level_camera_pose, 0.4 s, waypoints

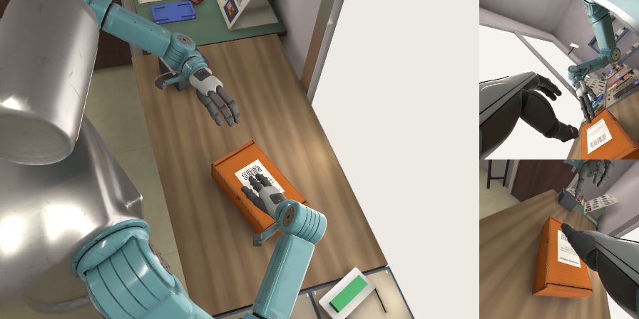R 121 993 468, -8 100 2, -22 -4 97, 26, tips 55 104 74, 26 141 100, 6 150 106. L 21 884 667, 49 64 -59, -36 77 53, 70, tips 15 -4 124, 21 -89 125, 4 -89 125. Base. Camera 1883, 5 84 53, 100 -6 0
R530748367492600502478496597026t500500500i500500500m500500500 L505721417549564441464577553070t500500500i500500500m500500500 B500500500

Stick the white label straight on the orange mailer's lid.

R536744345487599510487488599027i500503496m499503496 L505721417549565441463576554070
